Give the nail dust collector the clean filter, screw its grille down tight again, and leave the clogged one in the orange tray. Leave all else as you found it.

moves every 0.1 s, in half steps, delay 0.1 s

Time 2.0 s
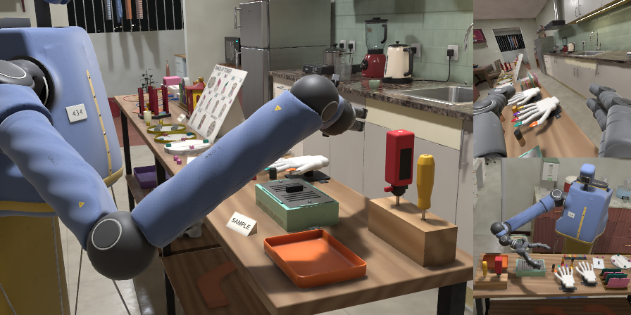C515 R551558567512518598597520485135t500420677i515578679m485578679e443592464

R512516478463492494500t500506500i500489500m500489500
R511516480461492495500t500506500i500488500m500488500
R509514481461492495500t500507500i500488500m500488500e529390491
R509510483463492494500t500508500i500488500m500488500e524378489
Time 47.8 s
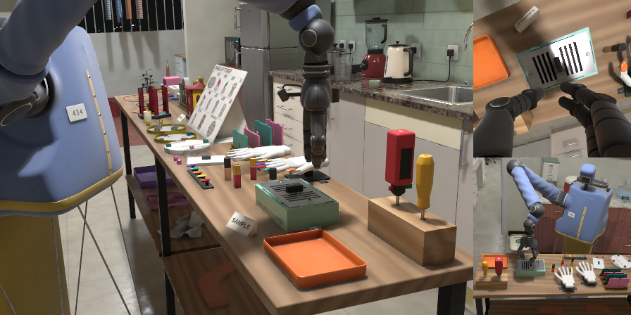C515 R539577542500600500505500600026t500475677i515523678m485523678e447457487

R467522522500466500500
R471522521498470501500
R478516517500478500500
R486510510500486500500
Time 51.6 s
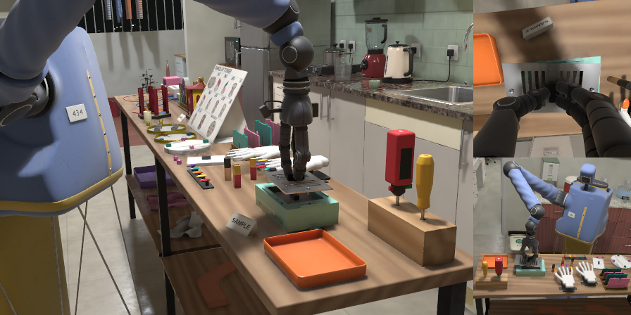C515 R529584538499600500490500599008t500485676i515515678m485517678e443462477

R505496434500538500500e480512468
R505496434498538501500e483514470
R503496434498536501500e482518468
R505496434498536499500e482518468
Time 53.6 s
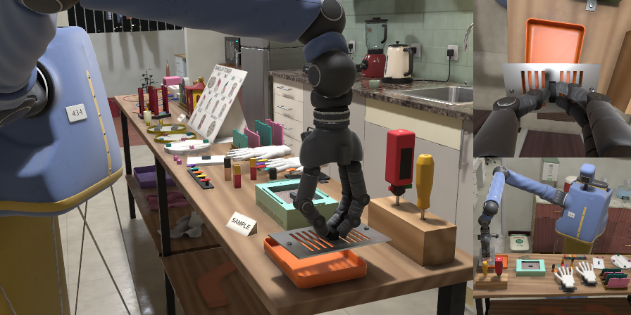C515 R535591464500600501595500531008t500485676i515515678m485517678e428480452

R501530477499516498500e505528490
R498522492
R498512501
R499502502498500501500
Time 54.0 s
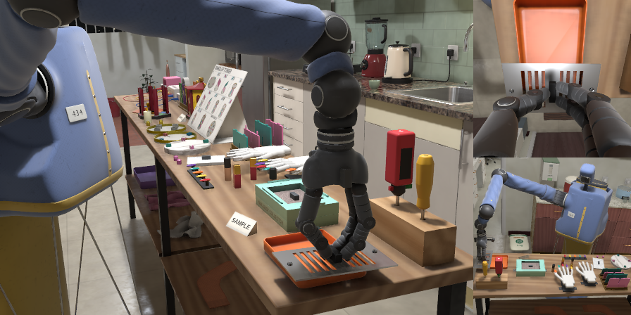C515 R535597460500600501597500524008t500485676i515515678m485517678e428484450

hold
hold
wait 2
R499498502501498498500
R499502502501498496500
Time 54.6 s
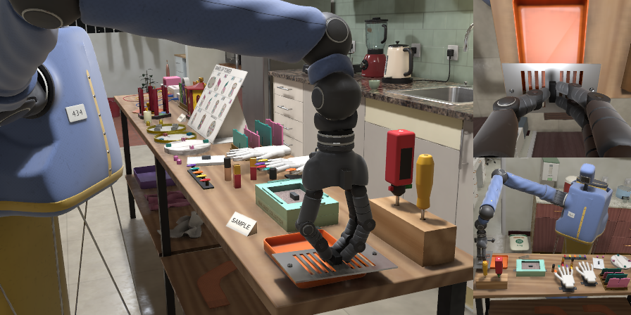C515 R535597460500600500597500524008t500485676i515515678m485517678e428484450

R496506501501498496500t500514494i500488495m500488495
R496506501
R498506501499498498500
R499506502
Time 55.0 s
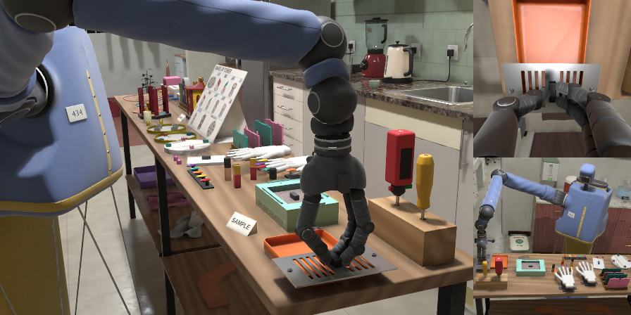C515 R535599460502600501597498525008t500485676i515515678m485517678e427485449

R499506502
R499504502
R499496502
hold
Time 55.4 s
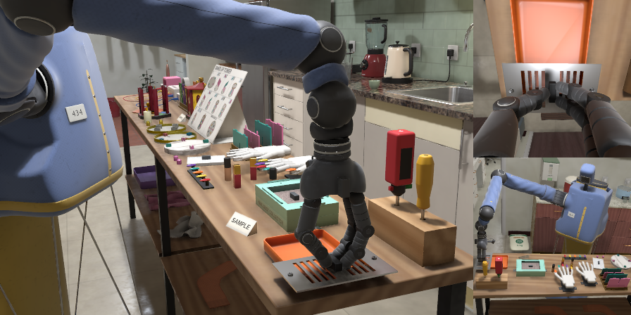C515 R535600460503600501597497526008t500485676i515515678m485517678e427486448

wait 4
Rt500511496i500491497m500491497
Rt500504499i500496499m500496499
Rt500499500i500501500m500501500
Rt500498500i500502500m500502500
Rt500497500i500503500m500503500
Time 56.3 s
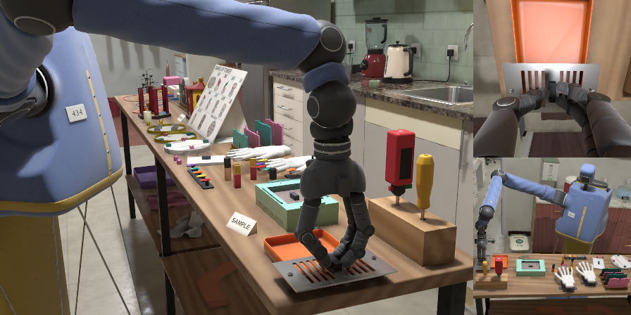C515 R535600460503600501597497526012t500483677i515517678m485518678e427486448

Rt500496500i500504500m500504500
Rt500493500i500506500m500506500
Rm500503500
Rt500495500
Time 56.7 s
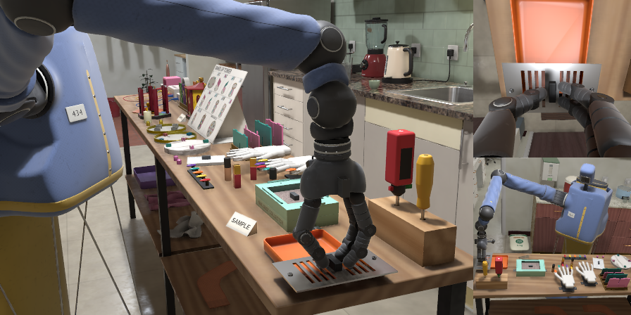C515 R535600460503600501597497526023t500476677i515522678m485523678e427486448

Rt500498500
R499494502
R497480505
R496464507
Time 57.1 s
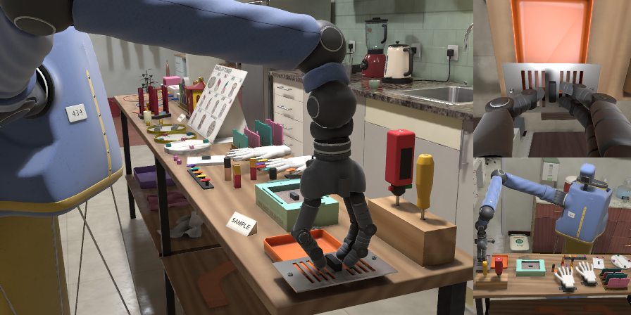C515 R535600460503600501597497526026t500475677i515523678m485523678e427486448

R496446528
R495436552
R493436573e506466521
R492442584501498502500
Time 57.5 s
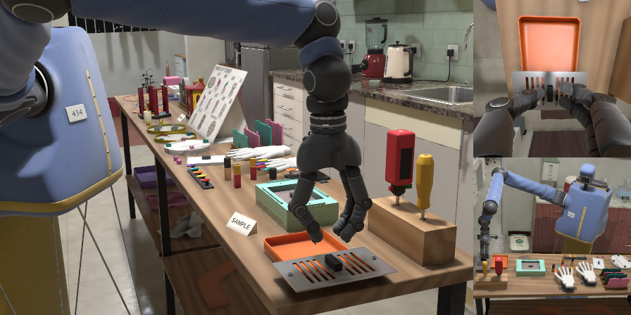C515 R534587469503600501597497526026t500475677i515523678m485523678e425479451

R490460593
R490478599499498502500
R489492603e526490524
R488494608501498502500e529490527
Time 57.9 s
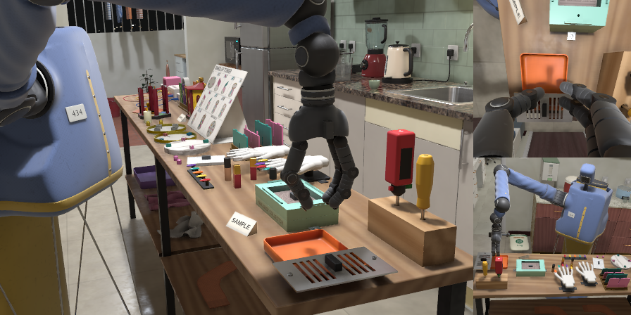C515 R532582490502600500596498527026t500475677i515523678m485523678e429475456

R489496610e529490529
R489496610501496502500e529472541
R488498608e533468547
R488496608e533482540
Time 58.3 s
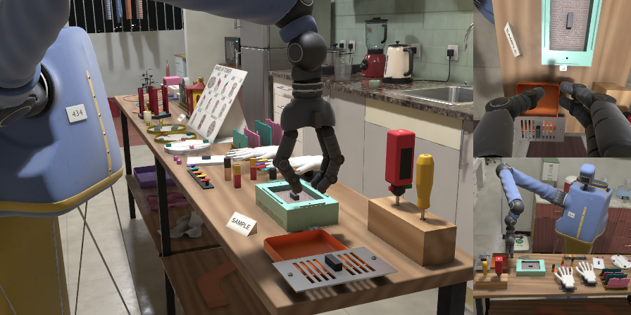C515 R530582513501600500596499529026t500475677i515523678m485523678e435468464

R490498607502498501500e536496535
R490500605e538500537
R491508597500498500500
R490516586500498500500
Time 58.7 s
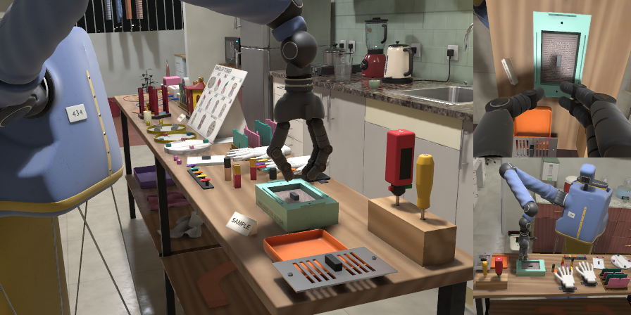C515 R528583535500600500595500530026t500475677i515523678m485523678e443467473

R493520567
R494518543
R496510522
hold
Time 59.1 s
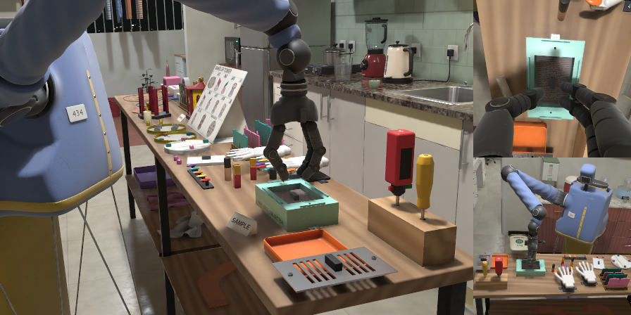C515 R527587545500600500595500531026t500475677i515523678m485523678e448469477

hold
hold
R499510504e507506502
R499522504501498502500
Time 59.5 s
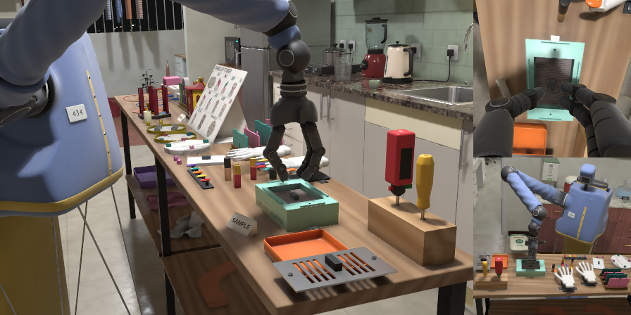C515 R528587545500600500595500531026t500475677i515523678m485523678e448469476

R499528504
R499528502
R497524503
R497522503
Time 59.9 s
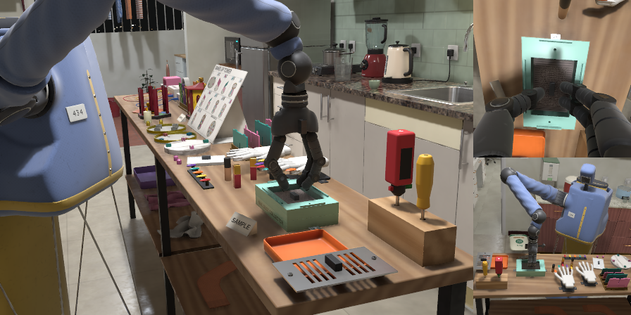C515 R528593546499600501595501532026t500475677i515523678m485523678e450472477

R497520503
R499518502
R501510502
hold
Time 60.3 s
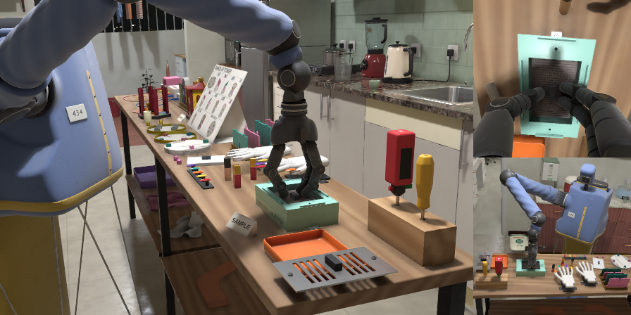C515 R527598546499600501595501532026t500475677i515523678m485523678e451475476

hold
Rt500505500i500496500m500496500
Rt500506500i500495500m500495500
Rt500506500i500495500m500495500
Rt500506500i500495500m500495500
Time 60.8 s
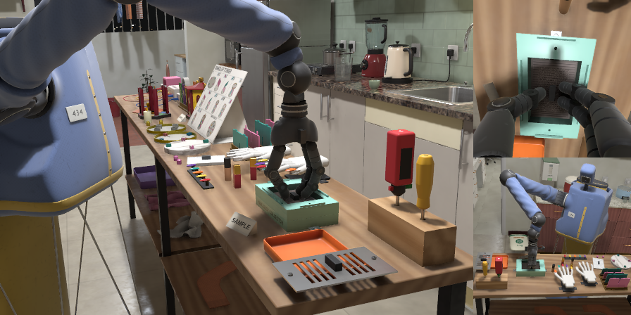C515 R527598546499600501595500532020t500478677i515521678m485520678e452475476

Rt500506500i500495500m500495500
Rt500506500i500495500m500495500
Rt500501500i500495500m500495500
Rt500507497i500495498m500496498
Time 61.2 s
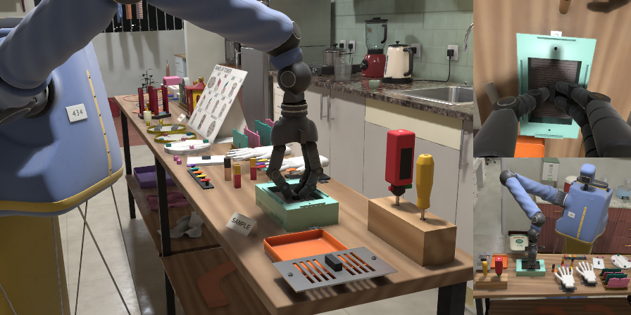C515 R527598546499600501595500532009t500484678i515515679m485515679e452475476

Rt500518491i500487494m500488494
Rt500528485i500480490m500480490
Rt500529484i500478490m500478490
hold
hold
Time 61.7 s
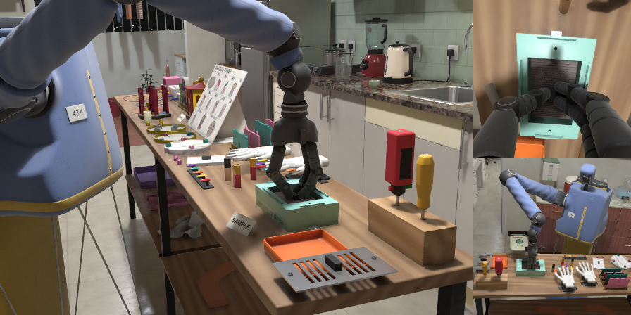C515 R527598546499600501595500532005t500486676i515514678m485514678e452476476

hold
hold
R499494502
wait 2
R499482502e497490503
R499468502e493482504
R499460502
R499458502
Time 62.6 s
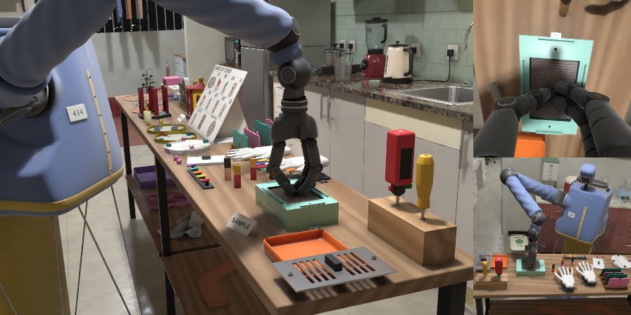C515 R527595546499600501595500532005t500486676i515514678m485514678e451473476

R498456501
R498456501
R498464494
R499472482
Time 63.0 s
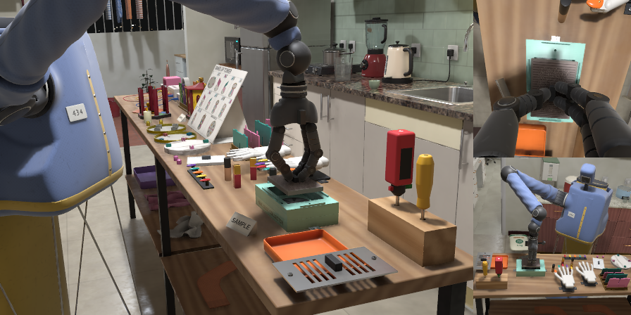C515 R527586545500600501595500532005t500486676i515514678m485514678e448469476

R498480457504500501500e474498474
R497484434507500504500e463504459
R495488414509500503500e457514448
R497494405509500503500e456520444
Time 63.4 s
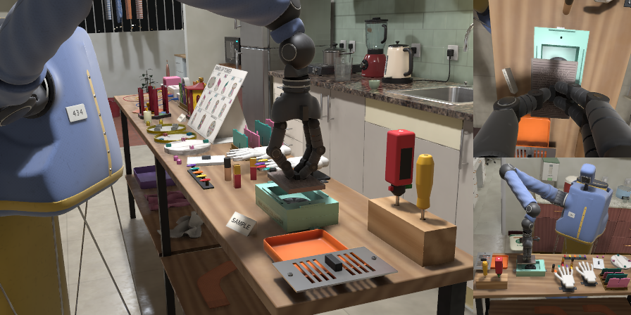C515 R527583531498600505595500532005t500486676i515514678m485514678e440469468

R496496401509500503500e457522448
R498498401510500505500e461522453
R496498401510500505500e465520458
R496502401509500503500e468520464
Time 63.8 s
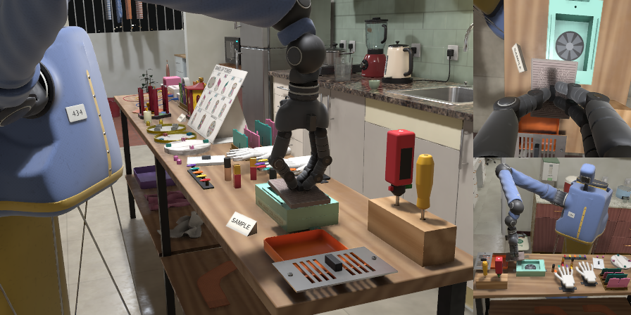C515 R526583510495599514595501532005t500486676i515514678m485514678e430473458

R498514409509500502500e476524469
R497526420507500502500
R497534442505500503500
R498536465
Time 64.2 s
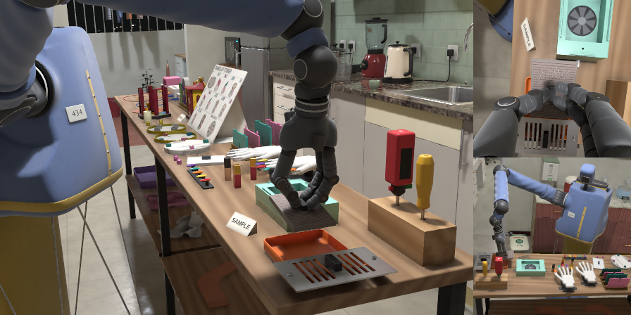C515 R526588492493598520595501532005t500486676i515514678m485514678e426478452

R499532484500500500500
R499526496
R498514501
R499502502
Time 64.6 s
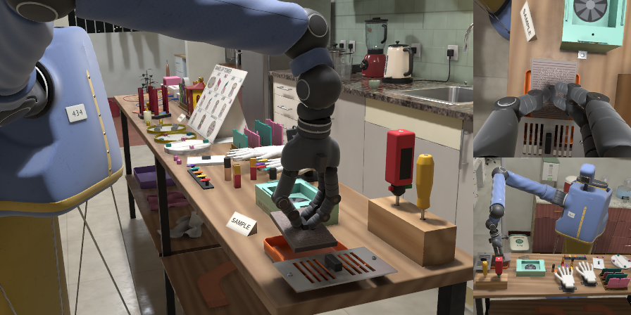C515 R526594490492598521595501532005t500486676i515514678m485514678e427481450

hold
Rt500527485i500478489
R499498502
R499506502
R499514502
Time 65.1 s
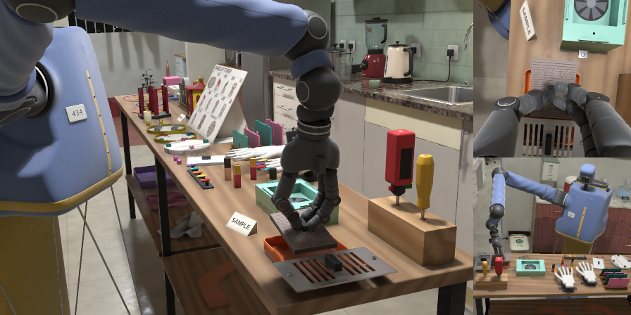C515 R526595490493598520595501532005t500486676i515514678m485514678e427482450

R499518502
R498518501499500498500e503510497
R501512496
R503504489498500499500
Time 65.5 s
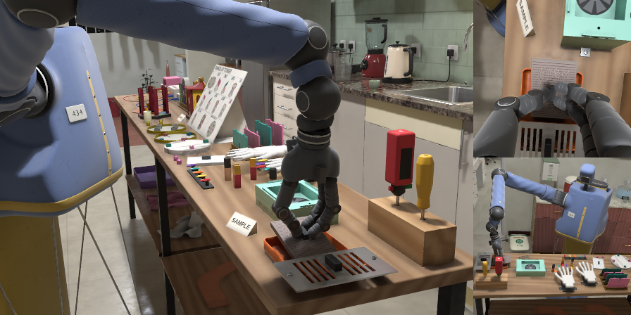C515 R526599489493598520595500532005t500486676i515514678m485514678e427483450

R504502484
R505500482495500497500
R505498482
R506498484495500497500
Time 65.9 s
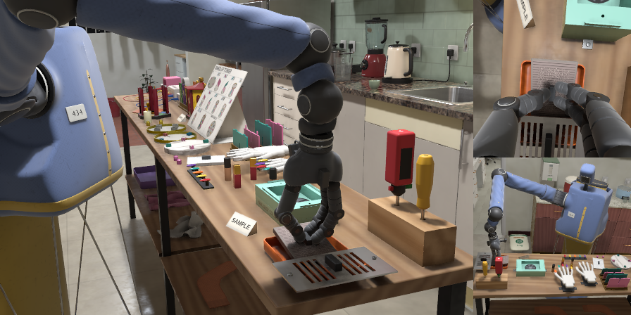C515 R527600485494598518595500532005t500486676i515514678m485514678e427484450

R503502489491500497500
R501508496484500494500
R499512502477500494500
R498514507477500492500
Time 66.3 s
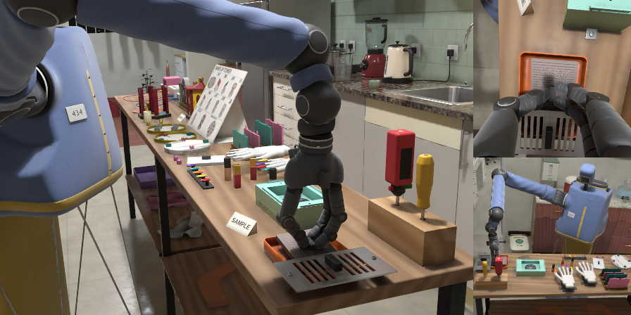C515 R528602483497599510595500532005t500486676i515514678m485514678e427483450

R498508507484498494500
hold
hold
hold
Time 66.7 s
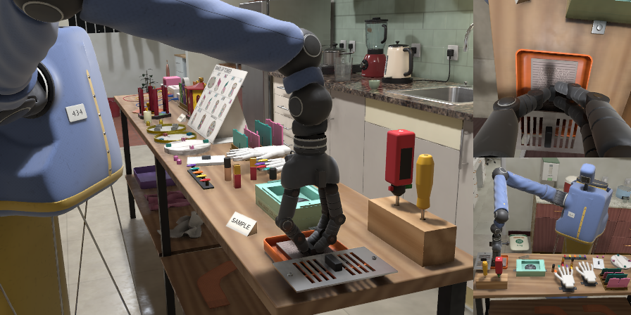C515 R528604483500600500594500533005t500486676i515514678m485514678e429482452

hold
Rt500514494i500488495m500489495
Rt500501500i500499500m500499500
Rt500499500i500501500m500501500
Rt500498500i500502500m500503500
Rt500497499i500503499m500504499
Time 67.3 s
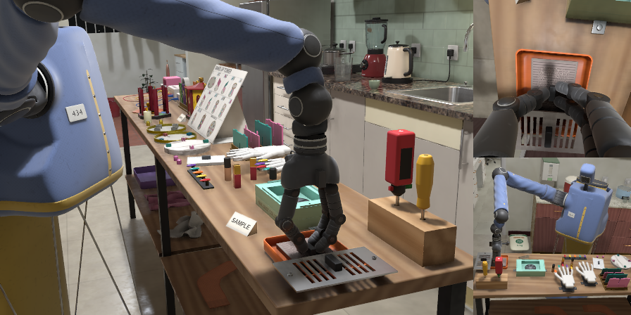C515 R528604483500600500594500533009t500484677i515515678m485515678e429482452

R499496502t500492500i500508500m500508500
Rt500491500i500508500
Rt500494500
Rm500503500
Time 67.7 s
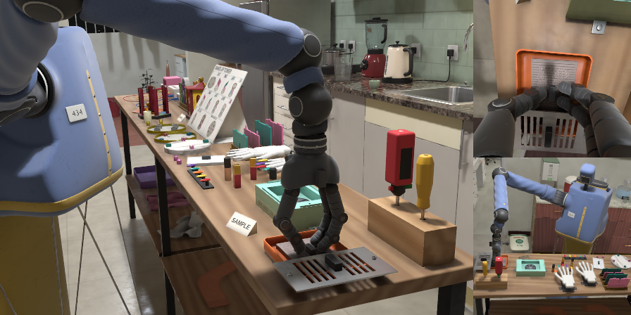C515 R528604483500600500594500533025t500475677i515523678m485523678e429482452

hold
R499486502m500501500
R499468502e497486505
R492454517498498494500e484476503
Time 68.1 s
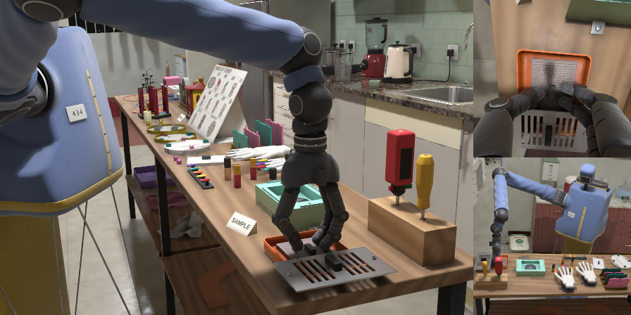C515 R528602483500600501594500533027t500475676i515524678m485524678e429481452

R482448545496492487500
R473450571492488479500
R466454589490484472500
R465458598490480467500e456480484
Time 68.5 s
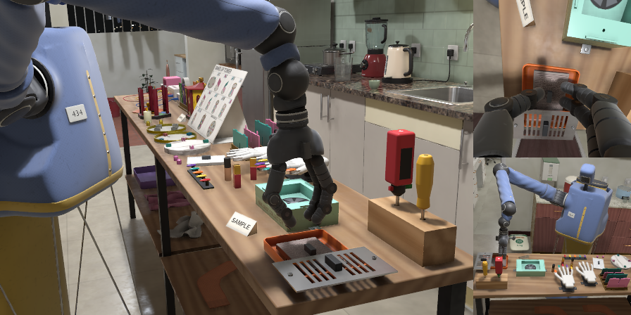C515 R524591496515599496591488541027t500475676i515524678m485524678e419474450

R463460601490480467500e461480489
R464460603491480469500e472480496
R463462601491480469500e480480502
R463462601491480471500e490478507
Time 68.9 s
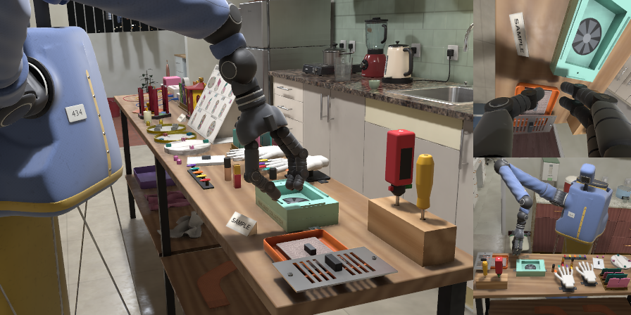C515 R517583517539592492579472555027t500475676i515524678m485524678e414468450

R463466601492480473500e503478516
R464470603493480477500e514474525
R466472602493480483500e522470533
R466476602495480489500e528468540
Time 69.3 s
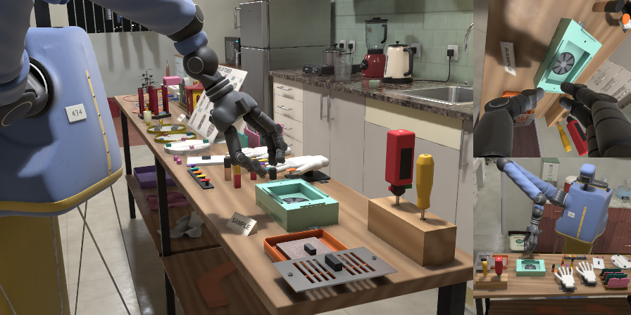C515 R510576539555583494564463567027t500475676i515524678m485524678e417460457

R466480602496480493500e532468545
R466482604498478499500e531468549
R466486604497478503500
R464490605498478509500
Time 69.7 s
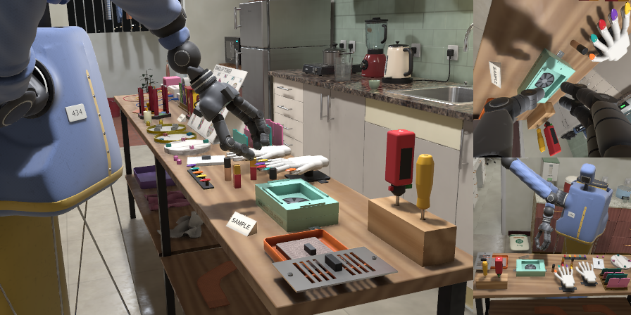C515 R503573558558582499553463576027t500475676i515524678m485524678e423453467

R467494606498478513500e539478553
R467496606499478517500e537476560
R467496606499478517500e537480560
R467498606499478519500e539488561
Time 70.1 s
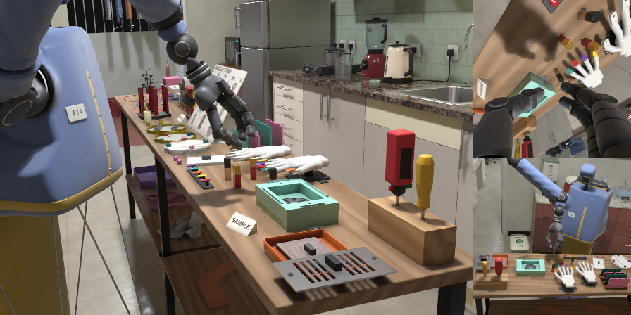C515 R495572584548587507542470586027t500475676i515524678m485524678e434445486

R469500605497478520500
R469502605497478518500
R469504607497480518500e548494576
R467506608495480518500e546494584
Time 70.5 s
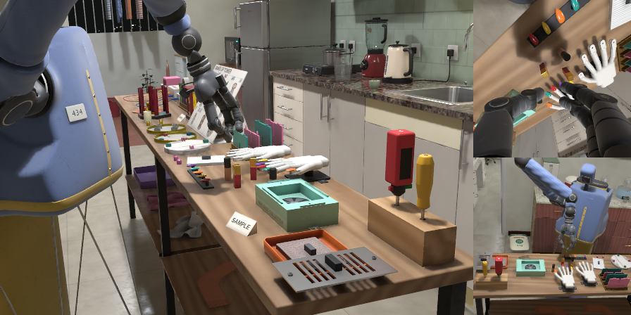C515 R488573606535593511532478592027t500475676i515524678m485524678e444441503

R467506608492478517500e545498587
R467510606494478516500e545504589
R467512606494480516500e544506593
R467514606492480517500e542510600
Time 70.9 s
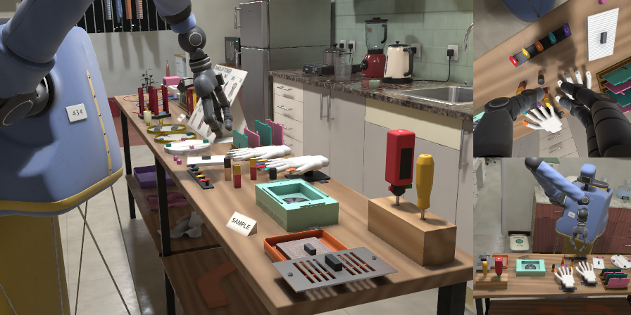C515 R481575629522597510519486597027t500475676i515524678m485524678e453440525

R467518606492478515500e540514605
R467518608492478515500e536514608
R467518606492480515500e531516610
R468516603492480515500e524518608
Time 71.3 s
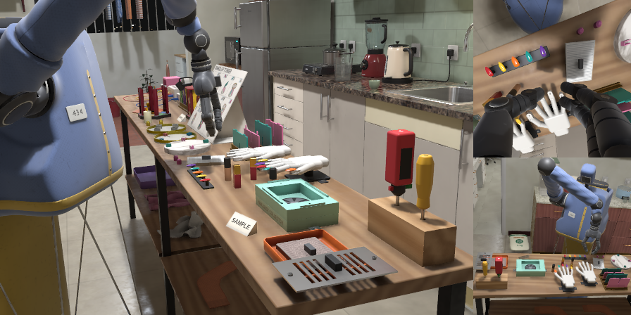C515 R474579651509599505505494600027t500475676i515524678m485524678e460442550

R470514596491480513500e518518603
R476512580495484510500e513518586
R482510560496488507500e510516562
R487506535497494505500e506510536
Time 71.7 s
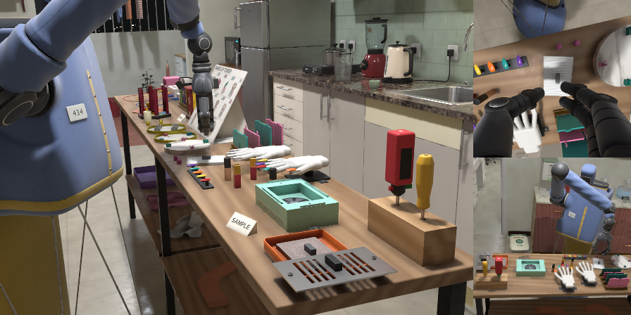C515 R468582668501600500493500600027t500475676i515524678m485524678e463445570

hold
hold
R498496499502500499500
R498498501
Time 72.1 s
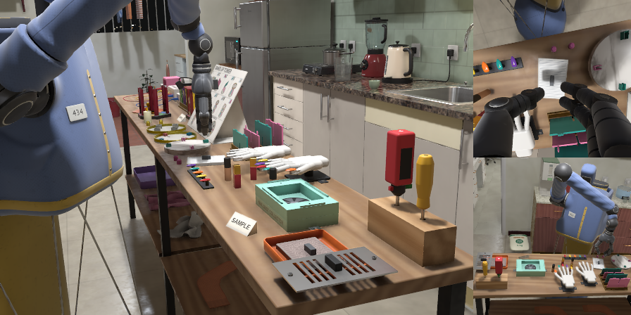C515 R468583670500600500492500600027t500475676i515524678m485524678e463446571

R498506501t500501500i500499500m500499500
R498522501t500504499i500497499m500497499
R498538501t500501500i500499500m500499500
R498552501t500499500
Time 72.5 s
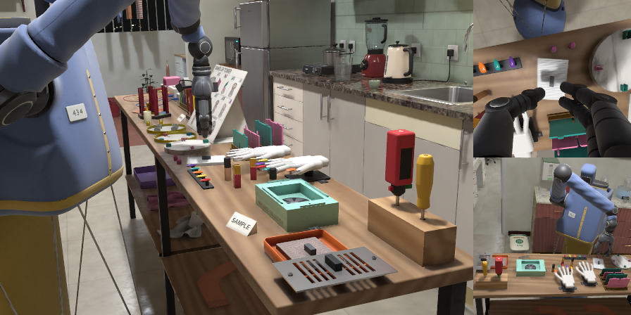C515 R468586670500600500492500600024t500477676i515523677m485523677e464447572

R498556501t500498501e521530515
R498552501
R498542501
R498532501
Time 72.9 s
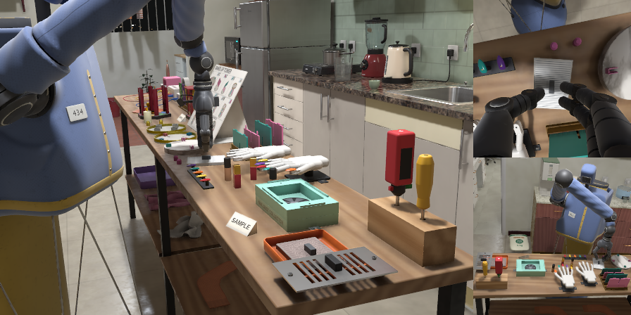C515 R468598670500600500492500600026t500475677i515523678m485523678e468454575

R498528499
R498526499
R498518501
hold
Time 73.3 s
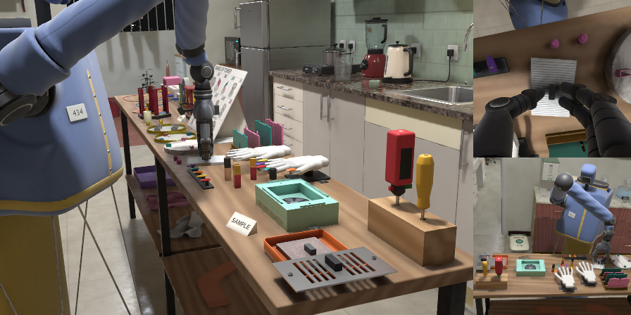C515 R468604670500600500492500600026t500475677i515523678m485523678e472459577

hold
Rt500505500i500496500m500496500
hold
Rt500506500i500496500m500496500
Rt500506500i500496500m500496500
